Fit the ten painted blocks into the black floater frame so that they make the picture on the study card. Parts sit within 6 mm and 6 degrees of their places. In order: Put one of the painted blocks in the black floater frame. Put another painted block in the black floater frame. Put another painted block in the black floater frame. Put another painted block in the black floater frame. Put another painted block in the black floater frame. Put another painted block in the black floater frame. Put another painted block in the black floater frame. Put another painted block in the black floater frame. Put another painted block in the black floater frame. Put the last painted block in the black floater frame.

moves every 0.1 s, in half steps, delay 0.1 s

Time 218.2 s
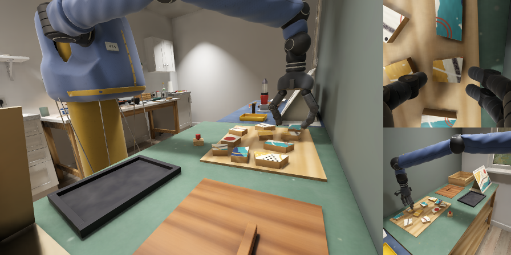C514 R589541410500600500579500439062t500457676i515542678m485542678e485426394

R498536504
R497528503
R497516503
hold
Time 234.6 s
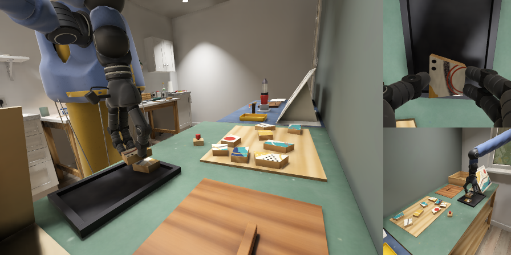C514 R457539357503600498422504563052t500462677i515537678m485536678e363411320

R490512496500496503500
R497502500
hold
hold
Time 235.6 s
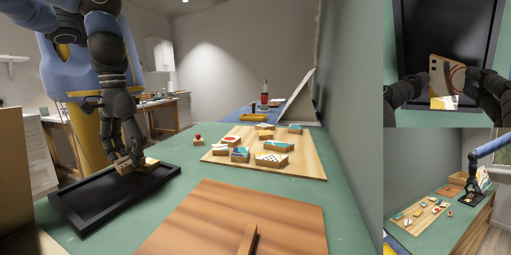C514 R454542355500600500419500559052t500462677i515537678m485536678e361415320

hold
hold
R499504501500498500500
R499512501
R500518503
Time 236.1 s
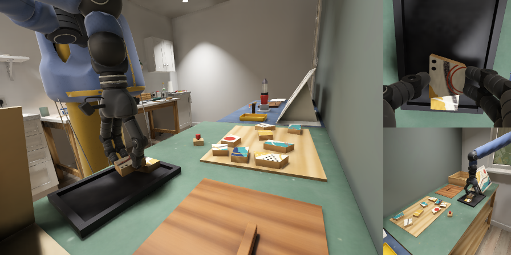C514 R455543354500600500419500558052t500462677i515537678m485536678e362415320

R500520506
R500518506499500499500
R501514504
R500508503
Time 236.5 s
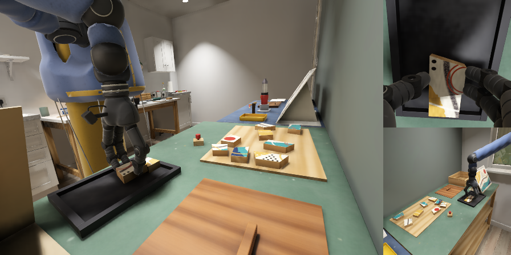C514 R455548355500600500419500558052t500462677i515537678m485536678e363417319

R500504503
hold
R500498503
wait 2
Rt500508498i500494498m500495499
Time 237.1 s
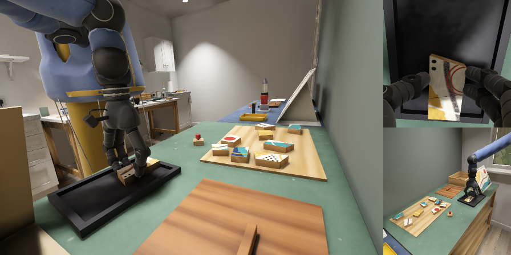C514 R455550355500600500419500558052t500462677i515537678m485536678e364418319

Rt500503500i500498500m500498500
Rt500499500i500501500m500501500
Rt500498500i500502500m500502500
Rt500497500i500503500m500503500
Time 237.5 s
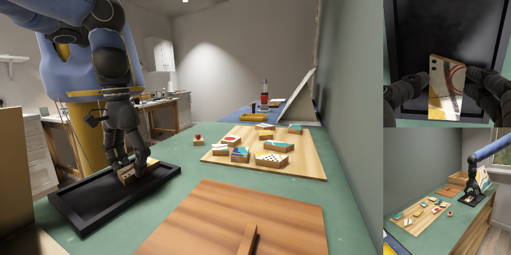C514 R455549355500600500419500558055t500461677i515538678m485538678e364418319

Rt500497500i500503500m500503500
Rt500497500i500503500
hold
Ri500501500m500501500
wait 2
R497488503
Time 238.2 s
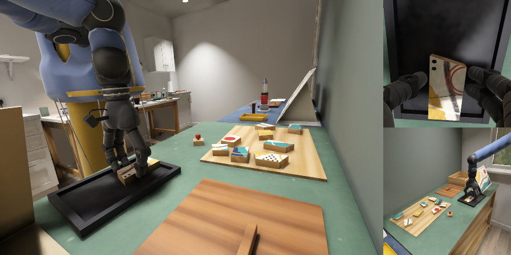C514 R455550355500600500419500558062t500457677i515542678m485541678e364418319

R500476503
R507466507499502499500
R517460517497506497500
R535456533489516488500e518482502
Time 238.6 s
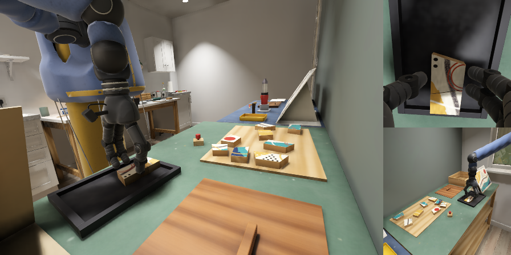C514 R456545355501600500419501559062t500457677i515542678m485541678e363416319

R554454548481524477500e530480502
R569458561477528464500e538490502
R578464570478534457500e559498504
R586470575492538463500e585492510
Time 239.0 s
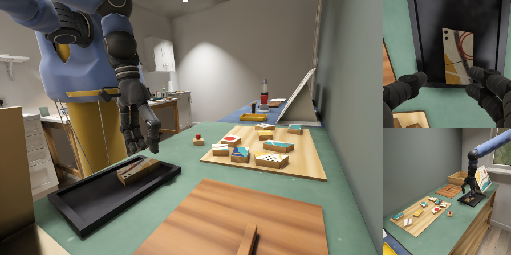C514 R467536364516598486431521570062t500457677i515542678m485541678e370413320

R595476576506540472500e599488516
R599480577517542478500e601492522
R599482577522544482500
R597484576523546484500
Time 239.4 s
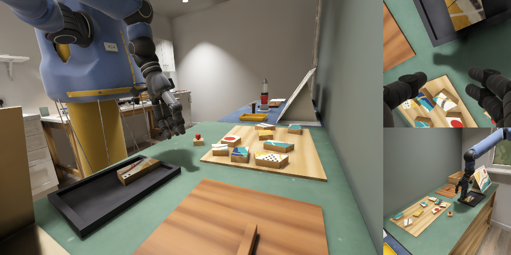C514 R491531382532593480466531589062t500457677i515542678m485541678e399409326

R597488576524546482500
R597490576526546484500e587506533
R595492576526546486500
R597494576526546486500
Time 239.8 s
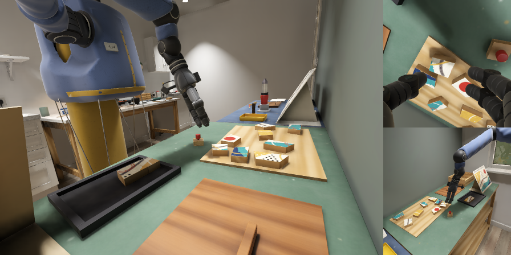C514 R510529396536592484498518598062t500457677i515542678m485541678e416410332

R597498576526546486500
R597500576526546486500e575524541
R596502574527546488500e573524544
R597502576527544488500e573534547
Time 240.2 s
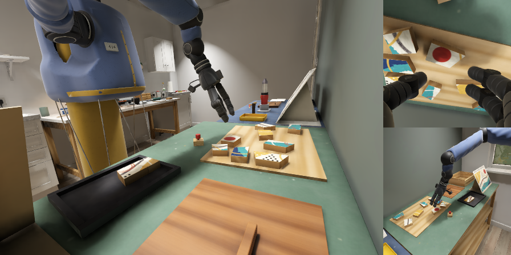C514 R532529412540591488534497594062t500457677i515542678m485541678e436413342

R599506577527542491500e574540551
R599510574526540498500e576538560
R595514570524538510500e583538573
R586512561519532526500e591542587
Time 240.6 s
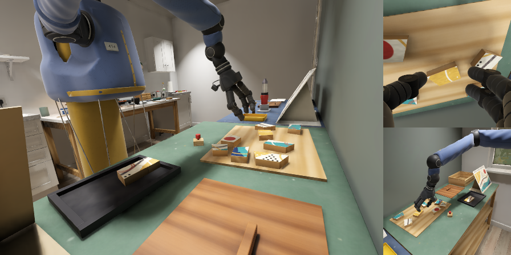C514 R554531428541591493562478575062t500457677i515542678m485541678e453419354

R572512550513526537500
R563516545510524540500
R557520542508522537500
R547522538504518530500
